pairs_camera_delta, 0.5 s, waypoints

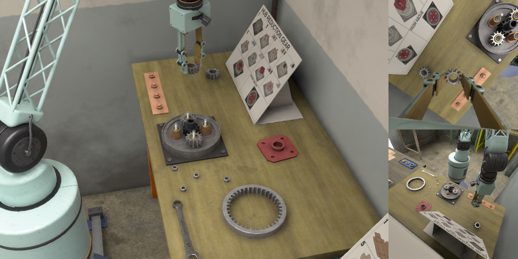R -12 -243 1818, 1 75 67, -75 45 -48, 55. Camera 1938, -1 -76 -65

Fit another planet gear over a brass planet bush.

position x=+22 y=+75 z=-88 rotation rx=-1.6 ry=-28.0 rz=-24.5 grip=-4
